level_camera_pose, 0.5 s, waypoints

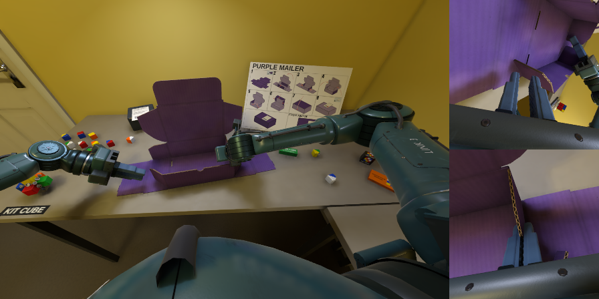R 16 411 405, -13 76 64, 98 -1 21, 2. L -273 390 295, 80 58 16, 57 -82 12, 16. Base. Head -13 43. Camera 444, 0 69 73, 100 0 0
R504603351487576564598499521002 L432598324580558516557418512016 B500500500 E500500

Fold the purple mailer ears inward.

R504606352488575565598498521000 L437598326580557516556418512000
